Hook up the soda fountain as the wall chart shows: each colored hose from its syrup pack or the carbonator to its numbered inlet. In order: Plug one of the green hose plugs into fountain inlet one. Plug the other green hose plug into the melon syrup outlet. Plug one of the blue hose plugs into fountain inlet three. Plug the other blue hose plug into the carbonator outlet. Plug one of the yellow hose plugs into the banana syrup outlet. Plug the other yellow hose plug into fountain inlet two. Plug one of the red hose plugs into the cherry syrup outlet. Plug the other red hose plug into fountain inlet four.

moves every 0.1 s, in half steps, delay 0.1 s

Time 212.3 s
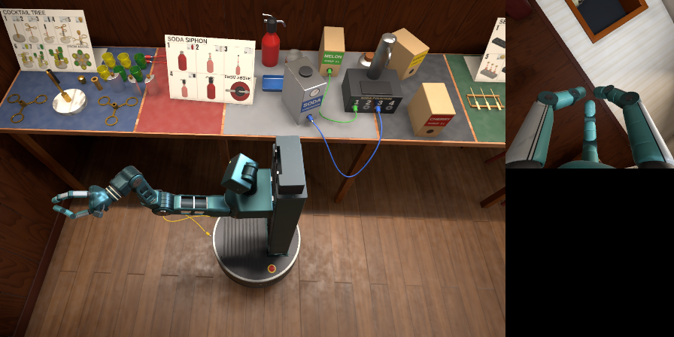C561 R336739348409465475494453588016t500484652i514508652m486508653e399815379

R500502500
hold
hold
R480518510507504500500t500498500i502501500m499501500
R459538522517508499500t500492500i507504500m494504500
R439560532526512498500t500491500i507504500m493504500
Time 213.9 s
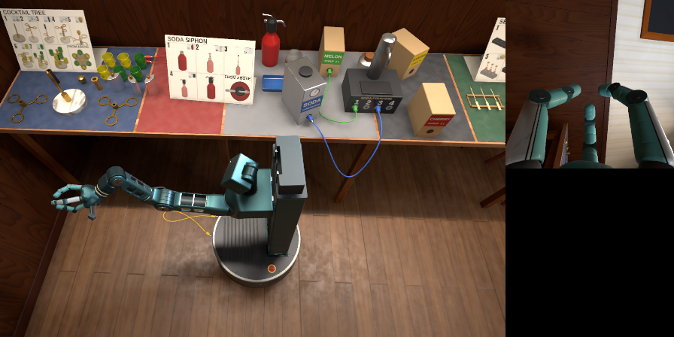C561 R304784369404488473500409541033t500475652i521512652m479512653e395831390

R474606532538494491500
R480608530538492491500
R486610528537490492500
R491610527536488491500
R495610526534488489500
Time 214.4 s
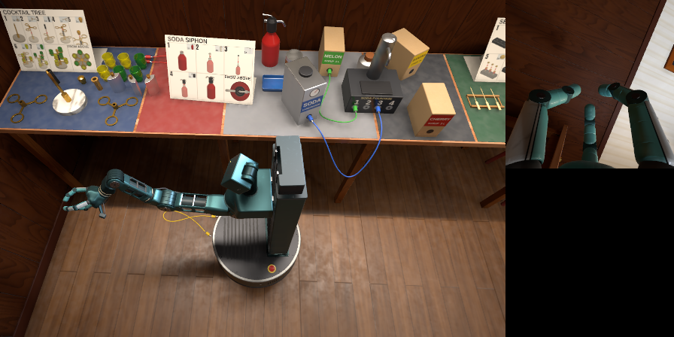C561 R299813377406506465491401508033t500475652i521512652m479512653e395841394

R501608524534486489500
R505610524534484489500
R511610524533484487500
R515610523530484487500
R518608524529482485500
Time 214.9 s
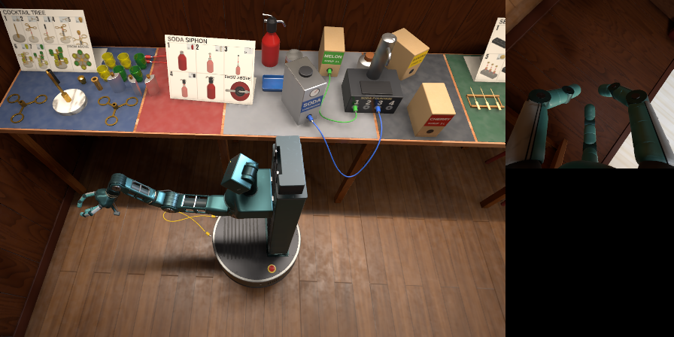C561 R299843383413527458483405475033t500475652i521512652m479512653e397853397

R523608523529480485500
R527606522529480485500
R530606523526480485500
R533604523525480483500
R537604522524480482500
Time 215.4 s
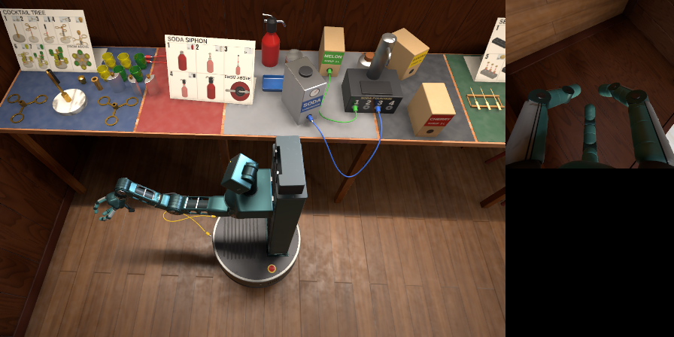C561 R306872389426549453478417448033t500475652i521512652m479512653e400865399

R540600522522480483500
R544600524522478483500
R547600525521478481500
R549598525520478480500
R552594526520478480500
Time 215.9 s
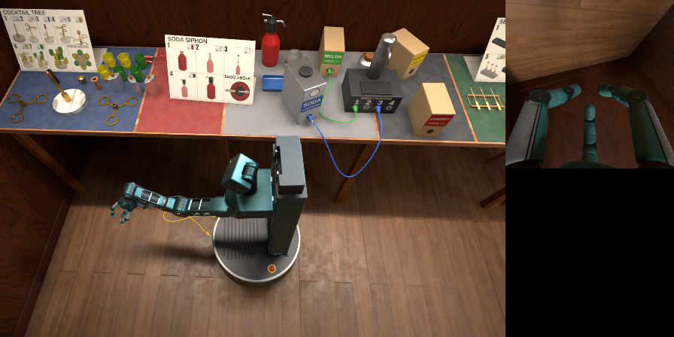C561 R318900396445569452479434428033t500475652i521512652m479512653e405876400

R555594526518478481500
R558592526517478479500
R561590527517478479500
R562588525516478478500
R565588526514478479500
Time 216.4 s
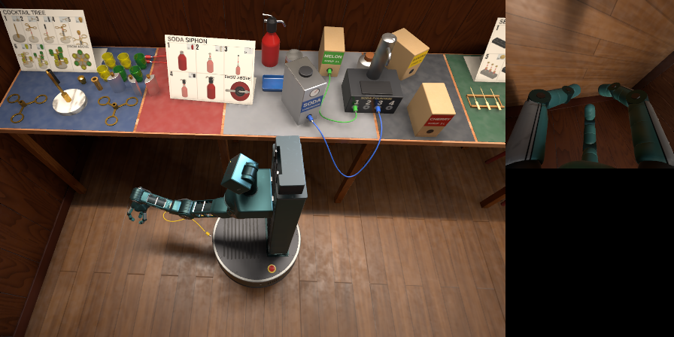C561 R333925403469584456484450415033t500475652i521512652m479512653e411886401

R567586529514478479500
R570584529513480477500
R572580528513480477500
R573580527512478476500
R576578527512478476500
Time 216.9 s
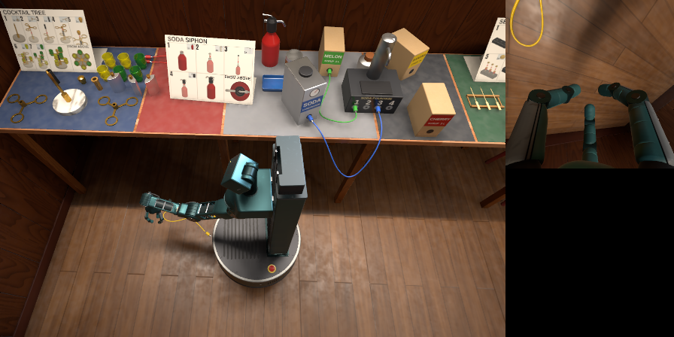C561 R350946409492592462492461408033t500475652i521512652m479512653e418896401

R577576529510478477500
R579574528509478476500
R581572527509476476500
R583570527507476477500
R586570527506478475500
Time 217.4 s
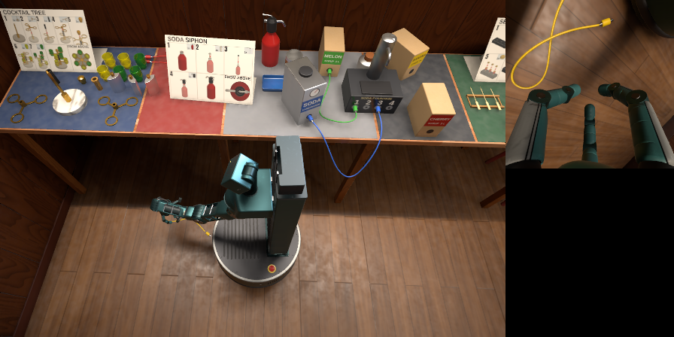C561 R374968418523594473506471404033t500475652i521512652m479512653e426903400

R588566526506476475500
R589564525506476475500
R593562522503476475500
R594560521503474475500
R594558521502474476500
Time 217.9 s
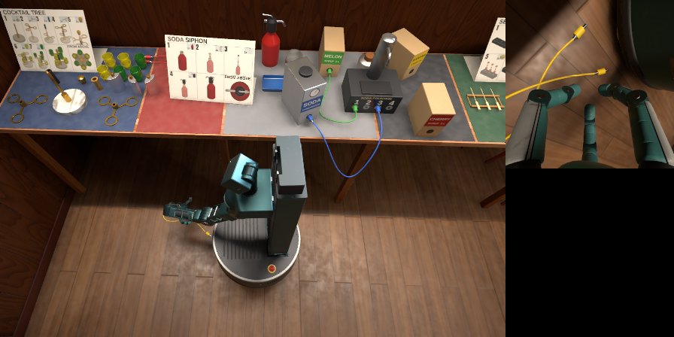C561 R398985425548586484520472406033t500475652i521512652m479512653e434910400

R593556520500476477500
R578546513500480480500
R557532509499484486500
R532516506500490493500
R511506502500496497500
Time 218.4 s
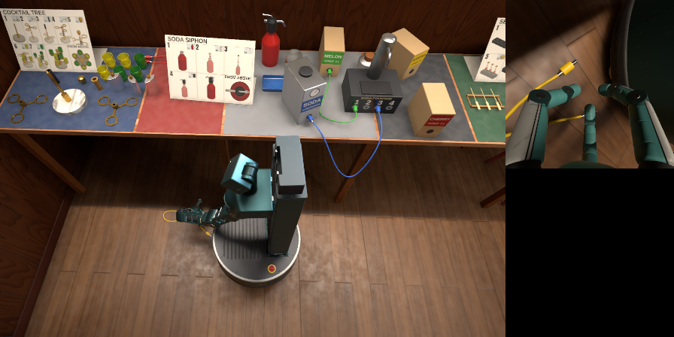C561 R419997429565576495532467411033t500475652i521512652m479512653e442914399

hold
hold
R500500500
hold
R502502503
R509504521
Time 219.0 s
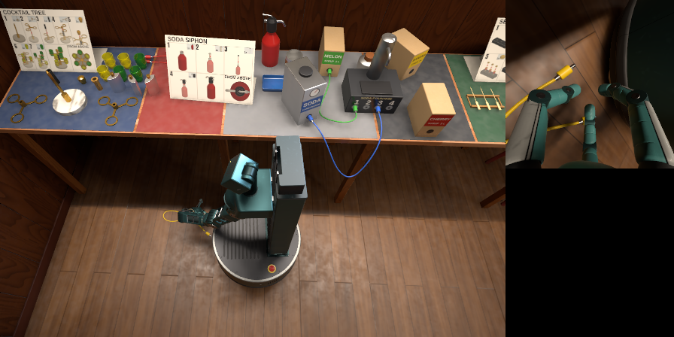C561 R422999429567574497534467412033t500475652i521512652m479512653e443915399

R516508541500498500500
R519508551500496500500
R518508549
R511506532
R504502512
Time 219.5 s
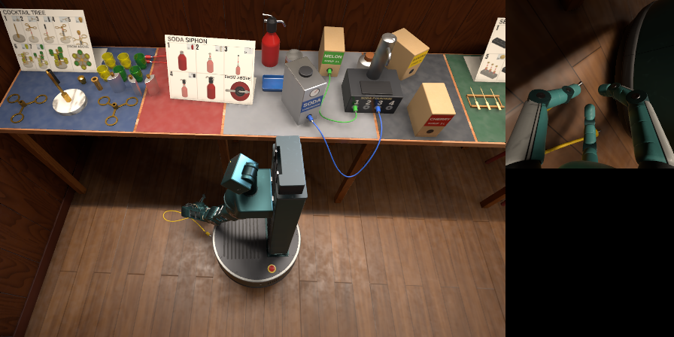C561 R426999440567574498535466413033t500475652i521512652m479512653e443914403

hold
hold
R500502500
R500510500e502514499
R500526500e503532498
R500542500e500542500
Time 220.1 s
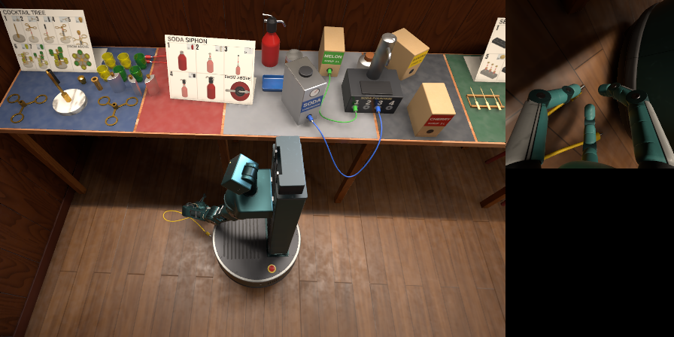C561 R426999441567574498535467413033t500475652i521512652m479512653e443915404

R500548500e494540502
R498546501e494538502
R499538498e503544498
R500522500e509536496
hold
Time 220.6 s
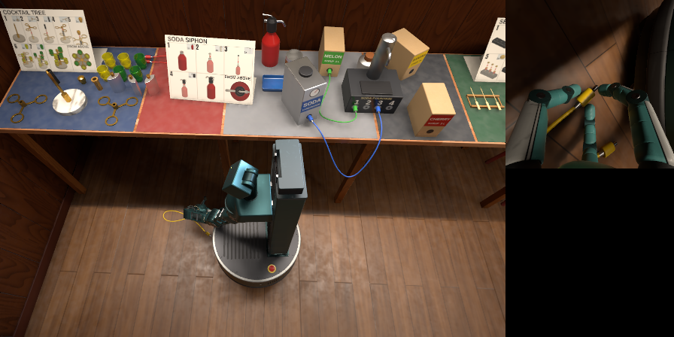C561 R426999441567574499535467412032t500476652i521512652m479512652e443925404

hold
R502508496t500498501
R501514494t500500501i497498499m503498499
R502518493t500506498i489494495m511494495
R502518493t500517492i476486486m524486486
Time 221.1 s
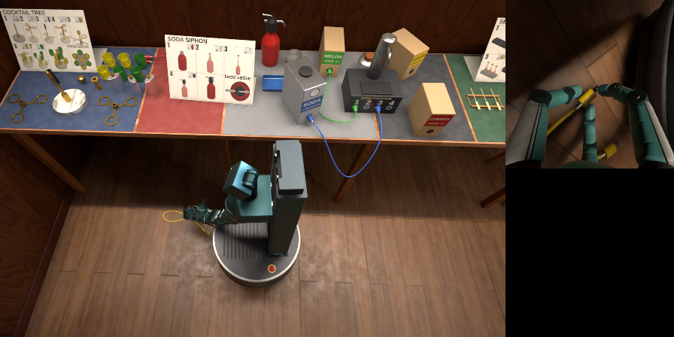C561 R426999441567574500535467412028t500478651i520511652m481511652e443927404

R504516489496500501500t500526485i467481474m533481474
Rt500527483i470483475m534480471
Rt500527484m533481472
Rm532481473
R504510492m532481473
R502504493
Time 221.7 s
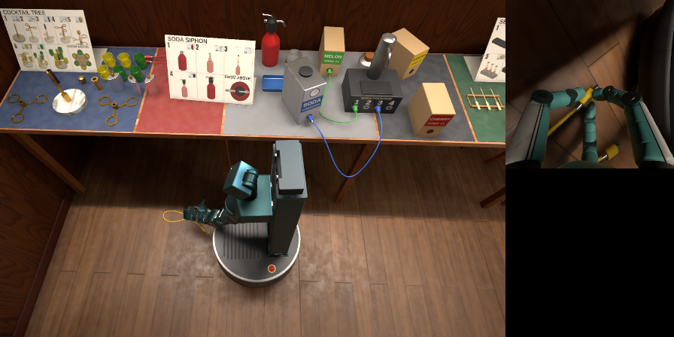C561 R426999441567574500535467412014t500483648i511507648m487508649e442927404

R504498495
R504496495
hold
Rt500522488i477486481m527483479
Rt500517491i482489486m522485484
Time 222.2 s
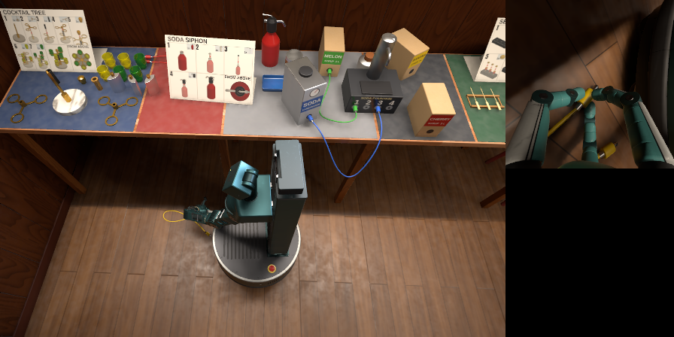C561 R426999440567574498535466413013t500483649i511506648m487508649e444928403

Rt500518491m522485484
Rm522485484
Rm522485485
R500490500m522485484e502490499
R500474500m522484484e502474499
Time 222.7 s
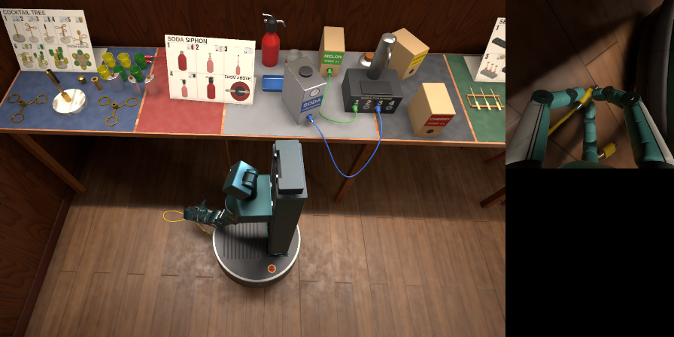C561 R426999440567574498535466413014t500482649i511506649m486508649e444928403

R500458500i482489487m522484484e503464498
R500450500i482489487m522484484e508462497
R500450500i482489487m522484484e508462497
R502458499i482489487m522484484e500458500
R500474500i482489487m522484484e489456506
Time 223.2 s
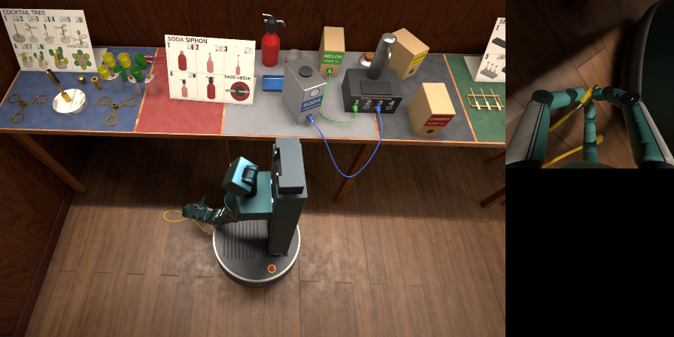C561 R426999440567574498535466413014t500482649i511506649m486508649e446920403

Ri482489487m522483484e491474504
R500500500i482488487m522483484
Ri482488486m521483483
Ri482488486m521483483
Ri482488486m521483483
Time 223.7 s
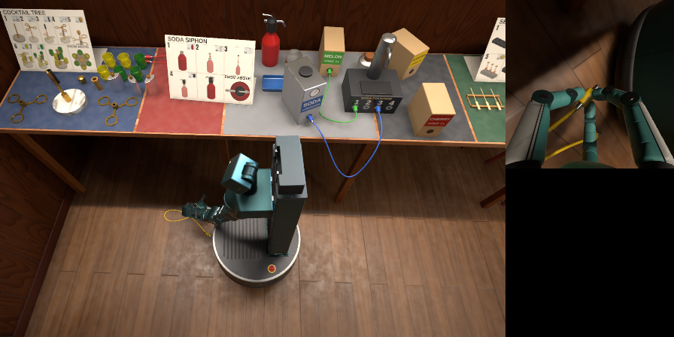C561 R426999440567574498535466413014t500482649i511506649m486508649e444914403

Ri482488486m521483483
Ri482488487m521482484
Rt499519490i482488487m521482484
R500496500t499519490i482488487m521482484e500494500
R500488500t499519490i482489487m521482484e500488500
R500480500t499519490i482489487m521482484e500482500
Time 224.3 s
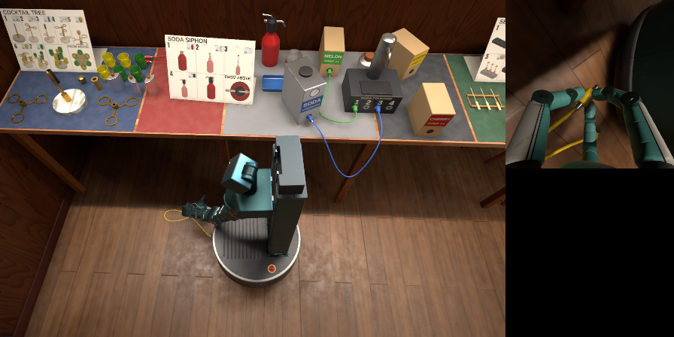C561 R426999440567574498535466413014t500482649i511506649m486508649e444914403

R500476500t499519490i482489487m521482484e500476500
R500470500t499519490i483489487m521482483e500468500
R500462500t499519490i483489487m521482483e500462500
R500456500i483489487m521482483e503460498
R500450500t499519489i483489487m521481483e508462497
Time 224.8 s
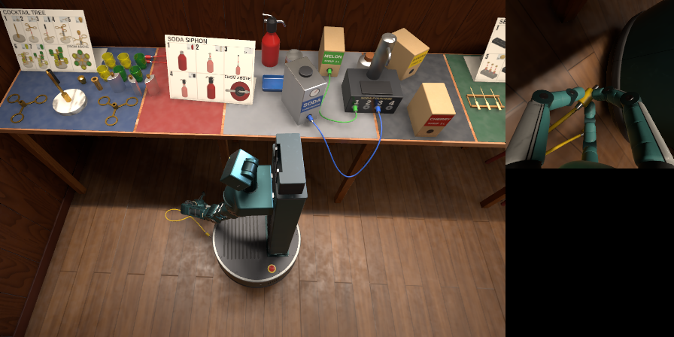C561 R426991440567574498535466413014t500482649i511506649m486508649e444907403

R500448500t499519489i483489487m521481483e509464496
R500454500t499519489i483489487m521481483e506462498
R500460500t499519489i483489487m521481483e500460500
R500462500t499519490i483489488m521481483e498458501
R500460500t499519490i483489488m521481483e500458500
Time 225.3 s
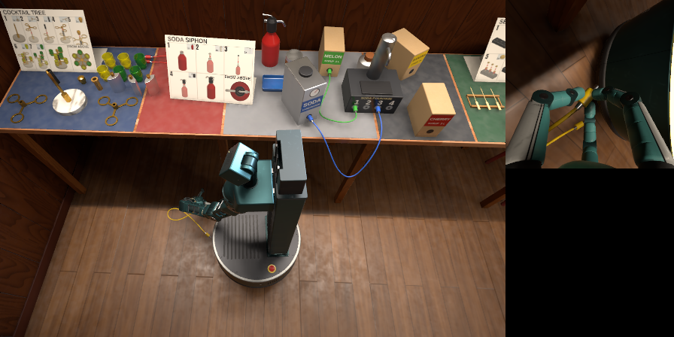C561 R426979440567574498535466413014t500482649i511506649m486508649e446897402

R500458500t499519489i484489488m521481483e502458499
R500460500t499520489i484489488m521481483e500458500
R500458500t499520489i484489488m521481483e500458500
R500458500t499520489i484489488m521481483e500458500
R500456500t499520489i484489488m521481483e502458499
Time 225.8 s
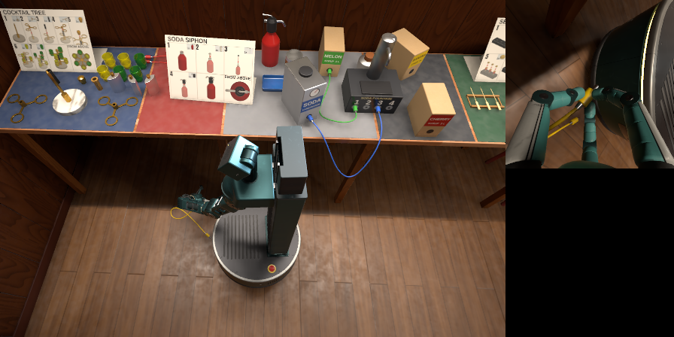C561 R426968440567574498535466413014t500482649i511506649m486508649e446886403

R500458500t499520489i484489488m521480483e500458500
R500460500t499520489i484489488m521480483e498458501
R500458500t499520489i484489489m521480483e502460499
R500460500t499520489i484489489m521480483e500458500
R500458500t499520489i485489489m521480483e500458500
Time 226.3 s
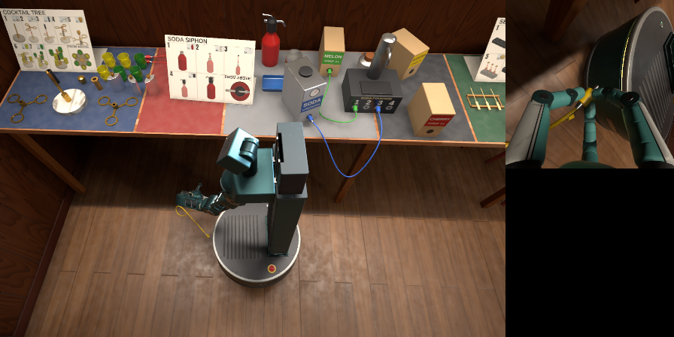C561 R426957440567574498535466413014t500482649i511506649m486508649e446875402

R498456501t499520489i485489489m521480483e500458500
R500458500t499520489i485490489m521480483e502460499
R500460500t499520489i485490489m521480483e500460500
R500460500t499520489i485490489m521480483e500460500
R500460500t499520488i485490489m521480482e500460500
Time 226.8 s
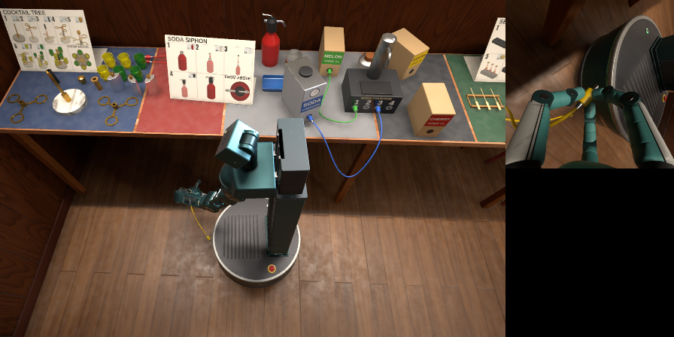C561 R426946440567574498535466413014t500482649i511506649m486508649e446864402

R500460500t499520488i485490489m521480482e500458500
R500460500t499520488i485490489m521479482e500458500
R500460500t499520488i485490489m521479482e500458500
R500458500t499520488i486490489m521479482e502458499
R500458500t499520488i486490489m521479482e500458500
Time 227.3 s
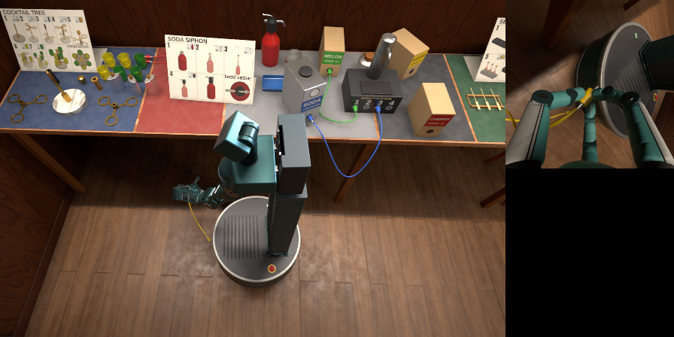C561 R426935440567574498535466413014t500482649i511506649m486508649e446853403

R500458500t499520488i486490489m521479482e500458500
R500458500t499521489i486490490m521479482e500458500
R500456500t499521489i486490490m521479482e500458500
R500456500t499521488i486490490m521479482e502458499
R500458500t499521488i486490490m521479482e500458500
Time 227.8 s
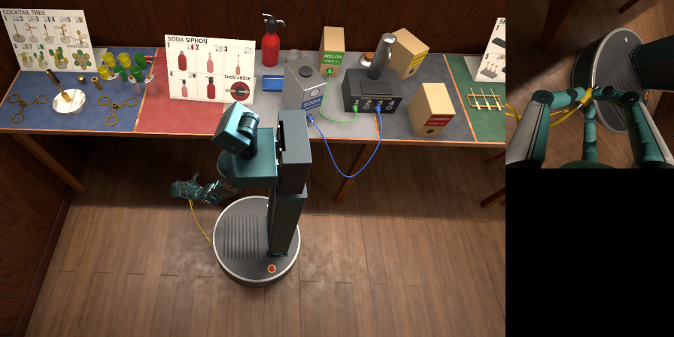C561 R426924440567574498535466413014t500482649i511506649m486508649e446842403

R500458500t499521488i486490490m521479482e500458500
R500458500t499521488i486490490m521479482e500456500
R500456500t499521488i486490490m521478482e500456500
R500456500t499521488i487490490m521478482e500456500
R497456500t499521488i487490491m521478482e500456500
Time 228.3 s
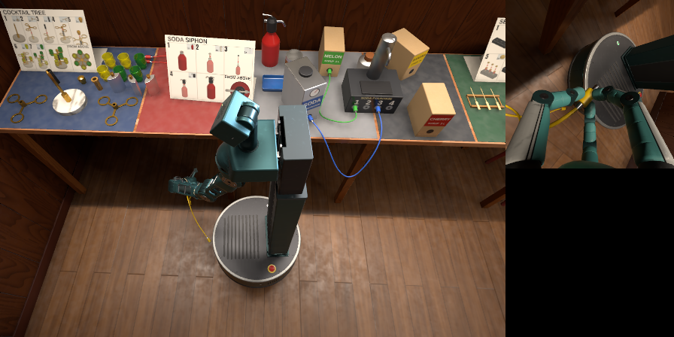C561 R426912440567574498535466413014t500482649i511506649m486508649e446831403

R500460500t499521488i487490491m521478482e498458501
R500466500t499521488i487490491m521478482e494456502
R500472500t499521488i487490491m521478482e491454504
R500478500t499521488i487490491m521478482e494466502
R500486500t499521488i487491491m521478482e500484500
